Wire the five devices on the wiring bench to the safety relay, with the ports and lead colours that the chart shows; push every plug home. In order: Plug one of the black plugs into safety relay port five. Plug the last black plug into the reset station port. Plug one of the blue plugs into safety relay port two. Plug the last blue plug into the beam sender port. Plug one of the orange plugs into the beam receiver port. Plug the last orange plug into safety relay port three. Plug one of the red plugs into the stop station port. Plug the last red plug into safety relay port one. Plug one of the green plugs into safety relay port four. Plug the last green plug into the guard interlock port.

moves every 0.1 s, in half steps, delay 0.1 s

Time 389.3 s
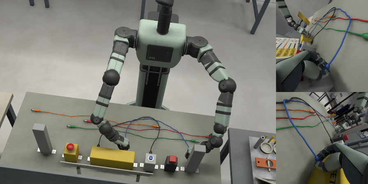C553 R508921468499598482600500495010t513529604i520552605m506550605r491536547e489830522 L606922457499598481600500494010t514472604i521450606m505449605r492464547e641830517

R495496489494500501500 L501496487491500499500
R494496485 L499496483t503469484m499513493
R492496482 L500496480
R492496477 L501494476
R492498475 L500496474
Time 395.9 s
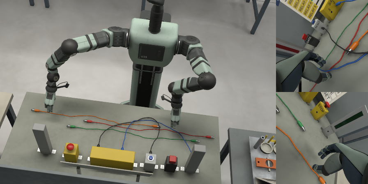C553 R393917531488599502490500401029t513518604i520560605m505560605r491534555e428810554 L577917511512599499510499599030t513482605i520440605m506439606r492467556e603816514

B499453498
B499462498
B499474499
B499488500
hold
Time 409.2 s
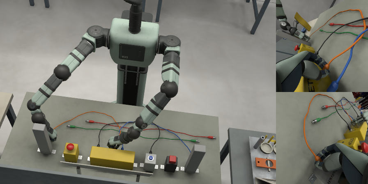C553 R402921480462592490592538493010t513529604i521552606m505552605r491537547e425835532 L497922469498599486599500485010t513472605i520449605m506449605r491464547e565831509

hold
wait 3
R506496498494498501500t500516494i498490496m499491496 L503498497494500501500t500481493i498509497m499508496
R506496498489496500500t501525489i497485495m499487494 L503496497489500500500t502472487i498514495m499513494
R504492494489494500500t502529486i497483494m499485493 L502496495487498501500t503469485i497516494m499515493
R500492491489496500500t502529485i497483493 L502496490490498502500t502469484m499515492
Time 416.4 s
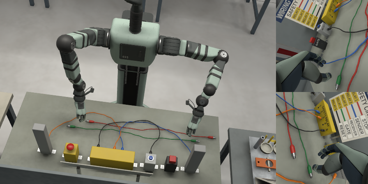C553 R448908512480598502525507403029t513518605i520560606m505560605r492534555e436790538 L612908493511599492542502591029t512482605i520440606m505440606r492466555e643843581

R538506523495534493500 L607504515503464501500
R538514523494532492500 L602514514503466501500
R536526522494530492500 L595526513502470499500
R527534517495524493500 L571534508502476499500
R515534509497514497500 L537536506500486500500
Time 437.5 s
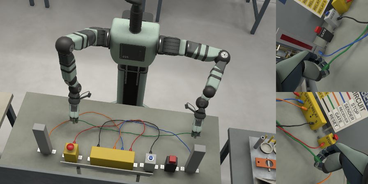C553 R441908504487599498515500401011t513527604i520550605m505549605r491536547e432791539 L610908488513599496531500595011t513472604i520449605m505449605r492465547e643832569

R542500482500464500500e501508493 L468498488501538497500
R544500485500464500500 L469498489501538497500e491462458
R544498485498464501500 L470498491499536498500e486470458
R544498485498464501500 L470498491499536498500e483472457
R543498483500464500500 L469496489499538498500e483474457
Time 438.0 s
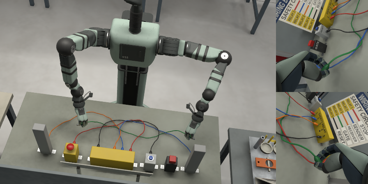C553 R453907498488599493547500412011t513527604i520550605m505549605r491536547e434793537 L602907484513599493562498579011t513472604i520449605m505449605r492464547e640823559

R541500484500464500500 L469498489501538497500
R543500483499464498500 L469498489501536497500
R543500483499464498500 L469498489499536498500
R541498484500464500500 L469496489499538498500
R543498483498464501500 L470498491501538497500
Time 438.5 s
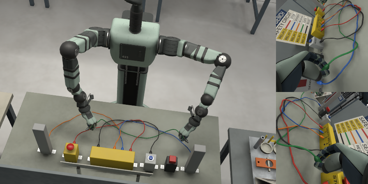C553 R465908493491599490574499432011t513527604i520550605m505549605r491536547e439795533 L594907480511599489585496552011t513472604i520449605m505449605r492464547e635817547

R543498483498464501500 L471498489501536497500
R541500484500464500500 L471498489501536497500
R541498484500464500500 L469496489499538498500
R543500483500464500500 L469500489499538498500
R543506483498464501500 L469506489501536497500
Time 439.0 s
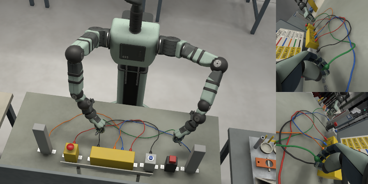C553 R477908488495599487592500461011t513527604i520550605m505549605r491536547e446798529 L586907477509599486598494519011t513472604i520449605m505449605r492464547e626813536

R541520484498464501500 L471520489501536497500
R537540486500466500500 L472540490499534498500
R528552490500474500500 L477552493499526498500
R515548494500486500500 L488548497500514500500
R504532500 L496532502
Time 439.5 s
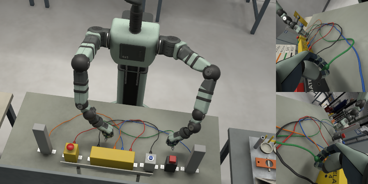C553 R487917484498599486599500489011t513526604i520550605m505549605r491536547e452810523 L579917473506599485599492490011t513472604i520449605m505449605r492464547e616818525

R500512504 L500514504
L500500504
hold
hold
R498500501
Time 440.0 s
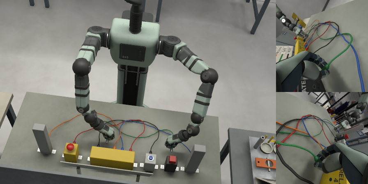C553 R487920484498599486599500489011t513526604i520550605m505549605r491536547e452812523 L579920474505599485599493490011t513472604i520449605m505449605r492464547e615820524

R498502494 L498500494
R496502480500496500500 L496502482
R495502469 L494504472
R495502463500496500500 L494504466
R496502465 L495504467
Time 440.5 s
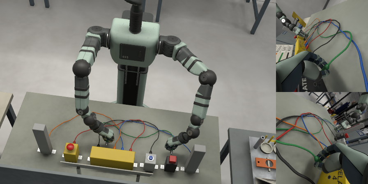C553 R487920479498599486600500491011t513526604i520550605m505549605r491536547e452817522 L579921469505599485599493490011t513472604i520449605m505449605r492464547e611823521

R494500472 L495500474
R496498480 L496498482
R497496488 L497498488
R499498492 L497496493499500498500
R499498492 L497496493
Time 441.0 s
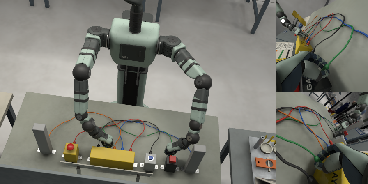C553 R486921472499599486600500492011t513526604i520550605m505549605r491536547e452821522 L578922462505599485599493490011t513472604i520449605m505449605r492464547e607826519

R499500492 L499498492
R498498490 L499500492
R496498491 L497498493
hold
hold
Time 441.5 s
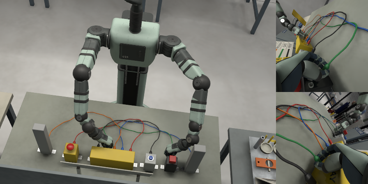C553 R486921470499599486600500492011t514527604i520550605m505549605r491536547e452822522 L578922461506599485599492490011t513472604i520449605m505449605r492464547e606827518

L498498496t500488496i498507497m500506497
hold
hold
hold
hold
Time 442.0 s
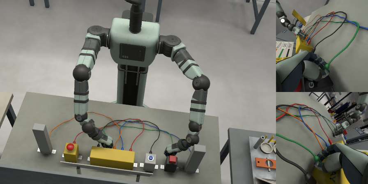C553 R486921470499599487600500492011t514527604i520550605m505549605r491536547e452823522 L578922460506599485599492490010t514472604i519449605m505449604r492464547e606827518

R498498496491500500500t499517494i499493498m499490495 L500498496494500501500t500485494i499509497m500507497
R496498495486500502500t500526488i498488495m499486492r500500501 L500498496487500501500t501475489i498513495m500511494r500500501
R496496495484500503500t501530486i497486495m499484491 L499496494487500501500t502472486i498515494m499513493
R494494492487500501500t501530485i497485494m499483490r500501500 L501494493489500500500
R494496485492502501500 L501494487m499513494r500499500
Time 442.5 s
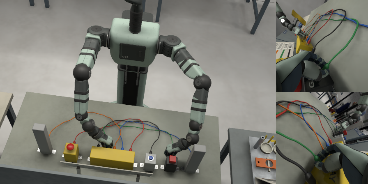C553 R486921470498598479600501493009t514528604i520550605m505549605r491536547e452821522 L578922460505598480599492490009t514471604i519449605m506449604r492464547e607826519

R489496481t501529486 L501494482t501473487i498516494m500514493
R488496477 L499496477
R487498475 L498496475
R485498471 L499496472
R486500473t498528486i497484493m502484491 L498494470
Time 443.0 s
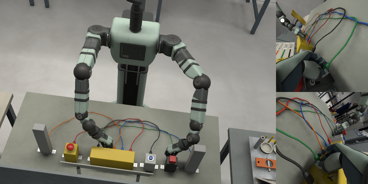C553 R485920468498597477600501493009t516529604i521551606m502549605r491537547e452823522 L578922459505598479599492489009t515471604i522449605m508448604r492463547e606828518

Rt501529486i496483493m502485493 Lt502473486i495514494m497514493
R488500477
hold
L499496478
hold
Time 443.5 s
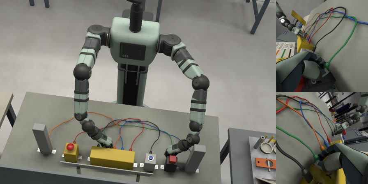C553 R485920467498597477600501493009t518529604i518551605m506549605r491537547e452823522 L578921458505597478599492489009t516469603i519448605m507448605r492464547e605829517

R488500481t499527487i500484493 L498496481t500476489m498514494
R492500491t498523490i500486495m498487494 L498496490t500480491i499514495m498512495
R496500502t498521491i499487495m498488494 L498496501t499482493i499512496m498511496
R498500510500502500500t497519492i497489495m499489495 L497496508t499484493i499511496m498510496
R499500513t498518493i498489496m500490496 L497496512t499484494i499510497m499509497
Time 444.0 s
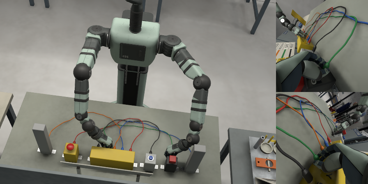C553 R485920467498597476600501493009t517528604i520550605m505549605r491537547e452820522 L578922458505597477599492490010t515471604i520448605m506448605r492463547e607826518

R499500513t498517493i498490496m500491496 L498496512498500501500t500485494i499509497m499508497
Rt499517494i499491497 Li499508497m499507497
Rt499517494 Lt501485495
Rt500516494 Lt501486495i499507498
Rt500513496i499494498m500494498 Lt501489496i499505498m500505498
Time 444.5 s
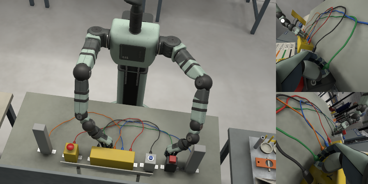C553 R485920468497597476600501492010t516527604i520550605m505549605r491537547e453819522 L578922458505597476599493490010t514471604i520449605m505448605r492463547e609825519

Rt500504499i499498499m500498499 L499496507t501496499i500502500m500502500
R499500507t501500500i500501500m500501500 L498496505t501500500i500499500m500499500
R498500505t501500500 L499496503t501500500
R499500503t501500500i500501500m500501500 Lt500500499i500499500
R499500503t500499500i500501500m500501500 Lt500501500m500499500
R500496504t500497500i500503500m500503500 L498496505t500503500i500497500m500497500
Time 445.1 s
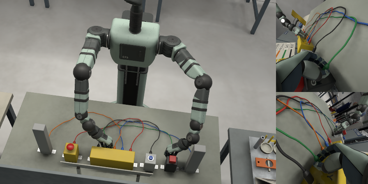C553 R485920468497597476600501492014t516525605i520551605m505551605r491537547e453820522 L578921459505597477599493490014t514473604i520446606m505447605r492463547e608826519

R499486513t499494500i500507500m500508500r500499502 L499486513t500507500i500493499m500493499r500501502e512494508
R501470523t498491500i500509500m500511500r500498505 L501470523t499510501i500490500m500491500r500502505
R502450539t498490500i500511500m500511500r500498505 L503450538t499512500i500489500m500489500r500502506
R503436551t498490500i500511500m500511500r500499505 L506436550t499513500i500489500m500489500r500501505
R499434564t499489500i500511500m500511500r500499504e493422525 L510432563t499513500i500489500m500489500r500501503
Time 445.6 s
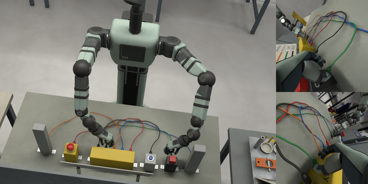C553 R486915473497597476600501492033t514516605i520561605m505562605r492535551e453811523 L578916463505597477599493490033t513483604i520437605m505437605r492465552e613820523

R496436571t499489500i500511500m500511500 L516436572t500510500i500491500m500491500
R495440579t499493500 L518442577r500500501
R494446581 L521446578t500503500r500500501
R492452578 L520450576e549482572
R492456571 L518454571
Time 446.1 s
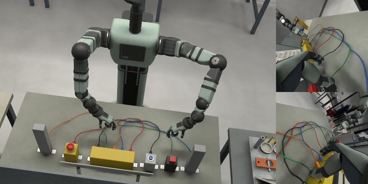C553 R485897494497597476600501492060t512503605i520575605m505575605r492534555e452787534 L584898483505597476599492490059t513497604i520425605m505425605r492466555e630806544

R494466557 L513466555
R495476539 L508476538
R497488519 L504488518
hold
R498500501
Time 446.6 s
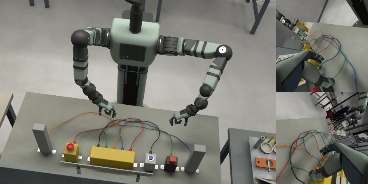C553 R484890504497597476600501492060t512503605i520575605m505576605r492534555e451780540 L587891494505597477599493490060t512497604i520424605m505425605r492466555e635806553

hold
hold
hold
R498498505 L499496507
hold
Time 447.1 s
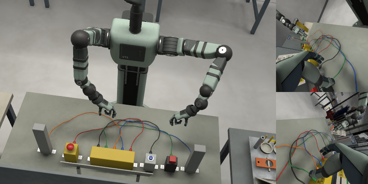C553 R484890504497597476600501493060t512503605i520575605m505576605r492534555e451780540 L587891494505597477599492490060t512497604i520424605m505425605r492466555e635806553

R499498503 L500498504
hold
hold
hold
hold
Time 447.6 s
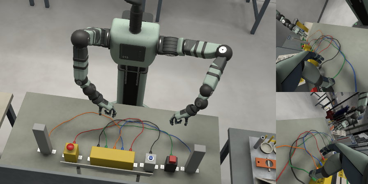C553 R484890505497597476600501493060t512503605i520575605m505576605r492534555e451780540 L587891494505597477599492490060t512497604i520424605m505425605r492466555e635806554

hold
hold
hold
hold
hold
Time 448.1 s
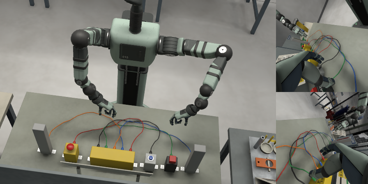C553 R484890505497597476600501493060t512503605i520575605m505576605r492534555e451780540 L587891494505597477599492490060t512497604i520424605m505425605r492466555e635806554

done
